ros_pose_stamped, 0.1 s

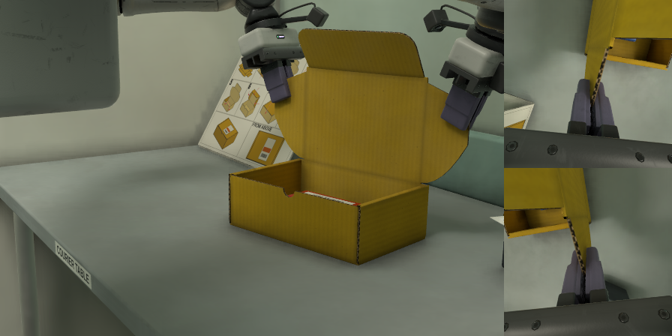R 641 5 182, -8 36 -93, 99 17 -2, 2. L 587 324 183, 4 -38 -93, -99 -17 2, 2. Base. Camera -137 -636 336, 55 80 -23, 82 -57 0
right_pose: {position: {x: 0.6414, y: 0.0054, z: 0.1823}, orientation: {x: -0.634, y: -0.750, z: -0.115, w: 0.151}}
right_gripper: {position: 0.0021}
left_pose: {position: {x: 0.5869, y: 0.3237, z: 0.1831}, orientation: {x: 0.751, y: -0.631, z: 0.141, w: 0.132}}
left_gripper: {position: 0.0022}
base: {forward: 0.0000, left: 0.0000, turn_left: 0.000}

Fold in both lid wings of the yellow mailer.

right_pose: {position: {x: 0.6390, y: 0.0057, z: 0.1823}, orientation: {x: -0.653, y: -0.733, z: -0.119, w: 0.148}}
right_gripper: {position: 0.0001}
left_pose: {position: {x: 0.5833, y: 0.3223, z: 0.1831}, orientation: {x: 0.767, y: -0.612, z: 0.144, w: 0.124}}
left_gripper: {position: 0.0003}
base: {forward: -0.0002, left: -0.0001, turn_left: 0.000}
